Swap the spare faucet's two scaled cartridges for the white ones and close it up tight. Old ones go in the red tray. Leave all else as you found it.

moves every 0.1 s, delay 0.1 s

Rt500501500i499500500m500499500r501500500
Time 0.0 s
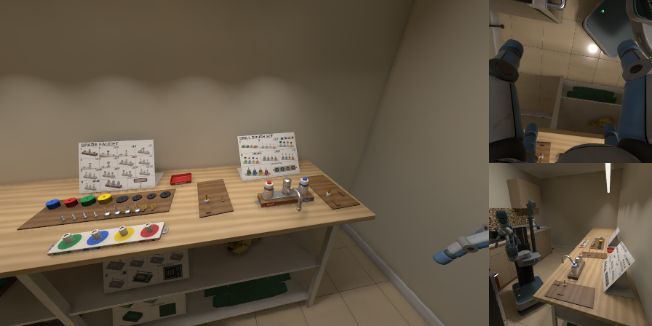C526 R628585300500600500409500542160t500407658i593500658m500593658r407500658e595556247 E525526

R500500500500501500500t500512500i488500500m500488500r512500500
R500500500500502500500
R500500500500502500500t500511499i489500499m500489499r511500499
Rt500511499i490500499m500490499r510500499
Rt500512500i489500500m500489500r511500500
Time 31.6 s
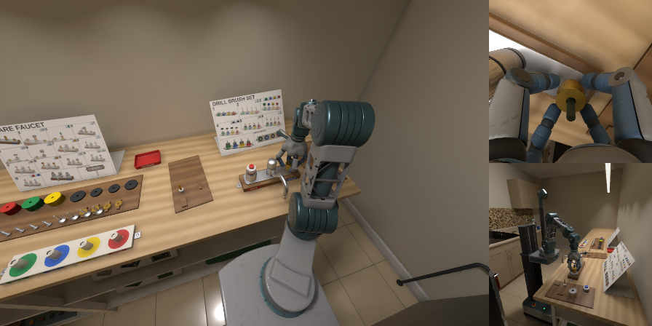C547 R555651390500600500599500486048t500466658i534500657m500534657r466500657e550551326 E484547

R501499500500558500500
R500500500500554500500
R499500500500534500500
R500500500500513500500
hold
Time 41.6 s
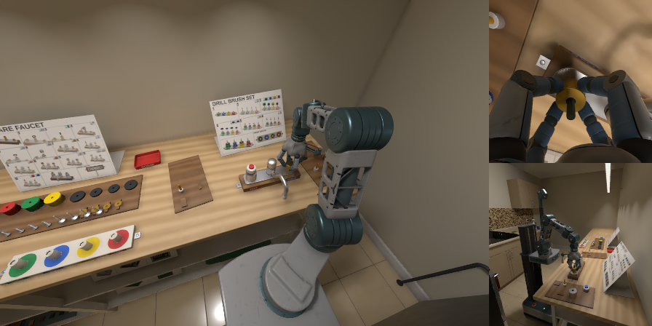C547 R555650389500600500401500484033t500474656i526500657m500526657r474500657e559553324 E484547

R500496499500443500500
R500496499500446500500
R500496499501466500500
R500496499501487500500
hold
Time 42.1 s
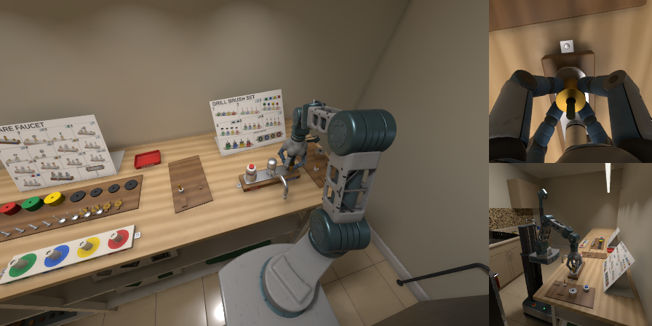C547 R555650389500600500445500417033t500474656i526500657m500526657r474500657e561554324 E484547

hold
R500496499500502500500t500518491i472500484m500471484r528500484
R500496499500503500500t500506498i490500496m500490496r510500496
R500496499500504500500t500499500i501500500m500501500r499500500
R500496499500508500500t500497500i503500500m500503500r497500500
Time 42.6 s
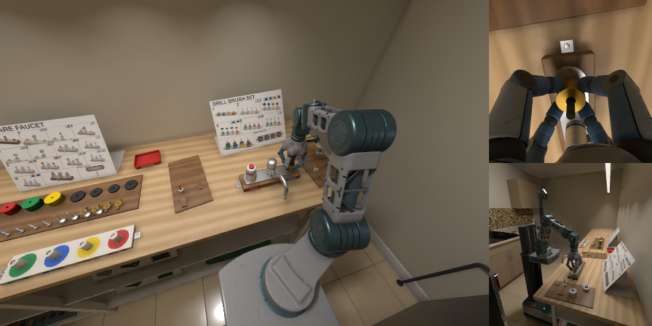C547 R555650389500600500443500418034t500473657i527500657m500527658r474500657e561554324 E484547

R500497499500526500500t500496500i505500500m500505500r495500500
R500500500500546500500t500494500i506500500m500507500r494500500
R500502500500556500500t500494500i504500500m500505500r494500500
R500502500500558500500t500497500r497500500
R500502499499558500500
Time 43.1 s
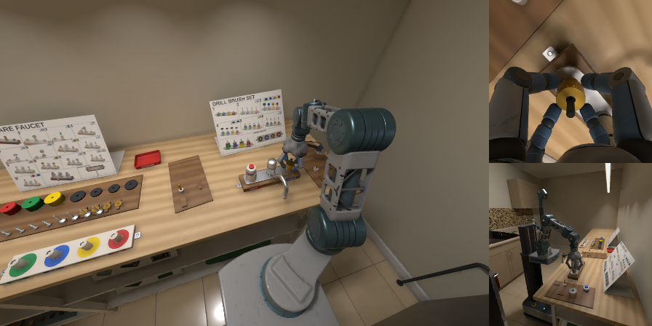C547 R555649390500600501404500472049t500465657i534500658m500534658r466500657e560553324 E484547

R500501500499558500500
R500501500500558500500
R500500500500558500500e499500500
R500500500500558500500
R500500500500558500500
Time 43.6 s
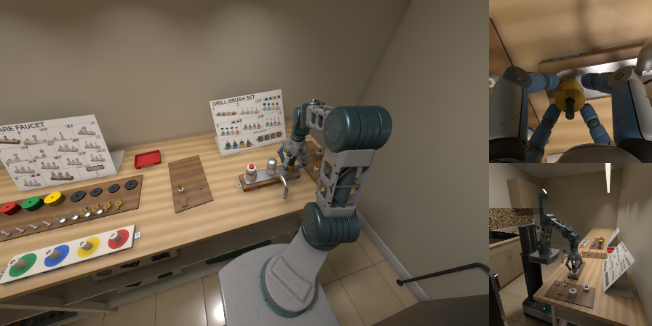C547 R555650390500600500428500570050t500465657i534500658m500534658r466500657e558552325 E484547

R499500500500558501500
R499499500500558501500
R501499500500558500500
R500500500500558500500
R500500500500558500500
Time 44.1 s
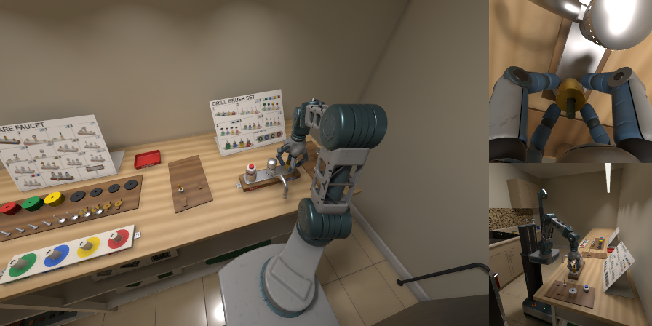C547 R555650390500600500526500596050t500465657i534500658m500534658r466500657e555552325 E484547

R500500500500558500500
R500500500500558500500e497499501
R500500500500558500500
R501500500500559500500
R500500500500558501500
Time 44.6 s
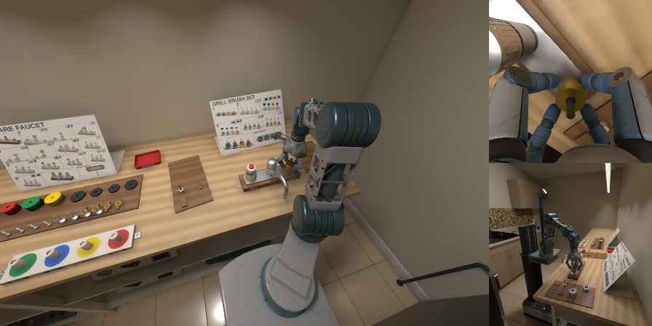C547 R555650390500600500597500524050t500465657i534500658m500534658r466500657e552551326 E484547

R499500500500558500500
R500499500500558500500
R500500500500558500500
R500500500500554500500
R500500500500535500500
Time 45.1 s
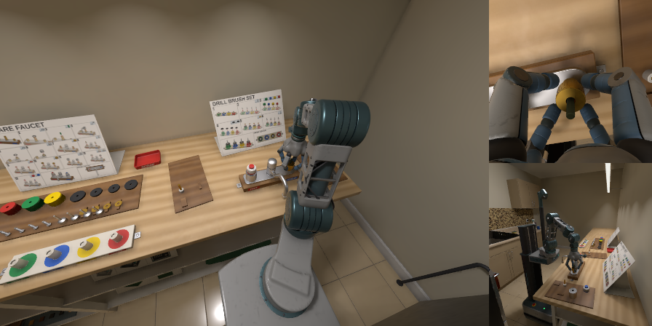C547 R555650390500600500568500427050t500465657i534500658m500534658r466500657e548550326 E484547

hold
hold
hold
R500499500500498500500t500504501i495500500m500494500r505500500
R500499500500497500500
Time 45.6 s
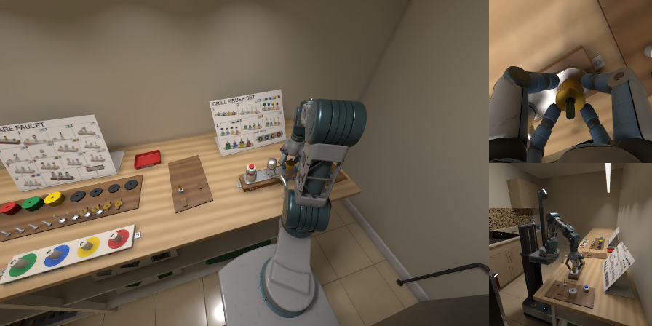C547 R555650390500600500552500414050t500466657i534500657m500534658r466500657e546550327 E484547

R500500500500496500500t500504500i495500500m500494500r505500500
R500500500500496500500t500506500i495500500m500494500r505500500
R500500500500497500500t500506500i495500500m500494500r505500500e504500499
R500500500500493500500t500505500i499500500m500499500r505500500
R500500500500474500500t500505498i491500497m500490496r508500497
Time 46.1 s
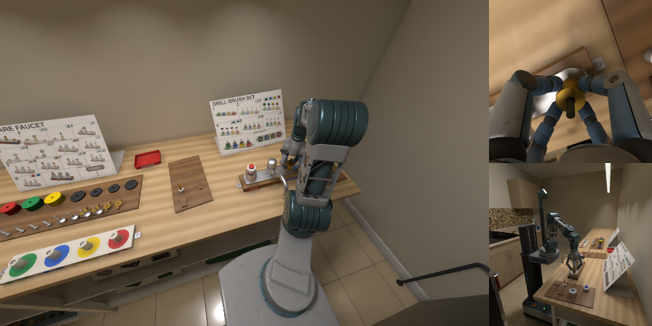C547 R555650390500600500559500419036t500472659i528500658m500528659r472500658e547550327 E484547

R500500500500454500500t500515492i476500488m500476487r522500488
R500500500500444500500t500523487i464500479m500463478r534500479
R500499500500442500500t500525486i462500476m500461475r536500477
R500499500500442500500t500524487i463500477m500462476
R500498500500442500500r535500478
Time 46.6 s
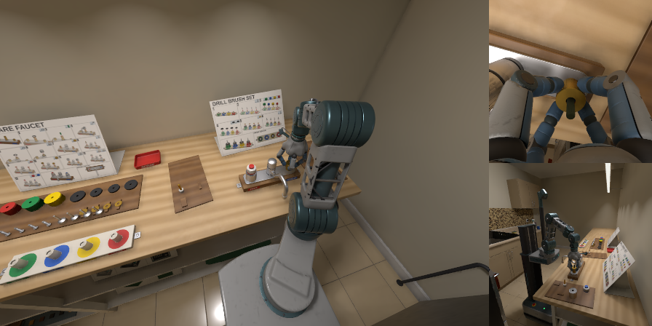C547 R555650389500600500600500491033t500474657i526500657m500526657r474500657e550551326 E484547

R500498500500442500500e510502497
R500498500500442500500
R500498500500442501500
R500498500500443501500
R499498500500442500500
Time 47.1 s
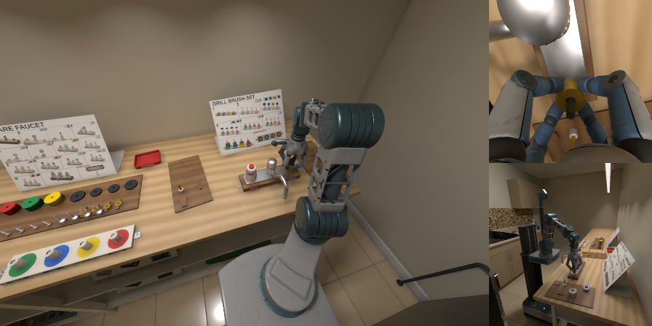C547 R555650389500600500557500582033t500474657i526500657m500526657r474500657e554551325 E484547

R499498500500442500500
R499497500500442500500
R499497500500442500500
R499497499500442500500
R499497499500442500500
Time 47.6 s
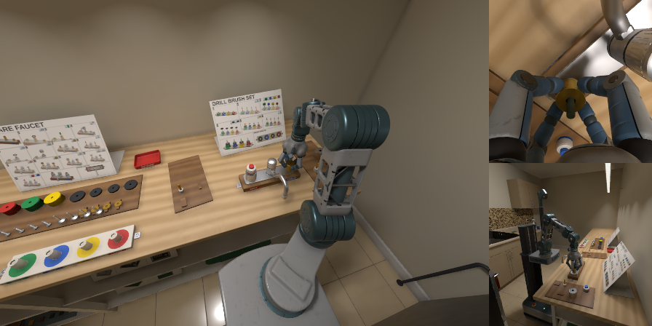C547 R555649390500600500456500590033t500474657i526500657m500526657r474500657e557552325 E484547

R500497499500442500500
R499497499500442499500
R499497499500442499500
R500496499500442500500
R500496499500442500500
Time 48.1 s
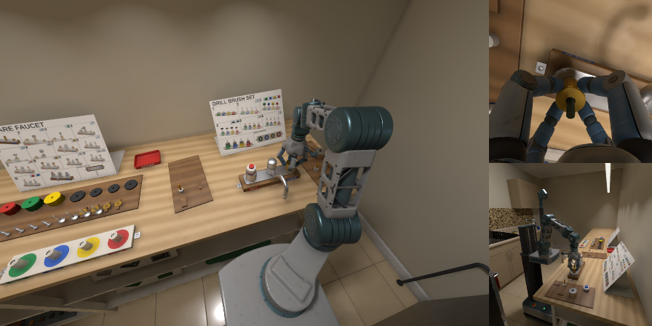C547 R555649389500600500400500506033t500474657i526500657m500526657r474500657e558553324 E484547

R500496499500442500500e506503497
R500496499501442500500
R500500500500446500500
R500500500500466500500
R499500500500487500500
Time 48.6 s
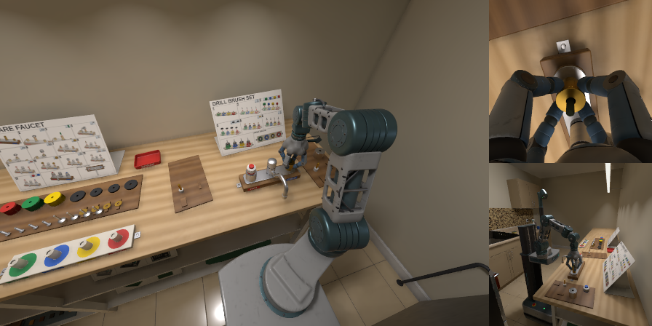C547 R555648390500600500441500419033t500474657i526500657m500526657r474500657e561554324 E484547

hold
R500500500t500521490i466501480m501465479r532501481
R500498500t500516493i473501486m501472485r525501487
R500487499i473501486m501472485r525501487
R500476500500500499500i473501486m501472485r525501487
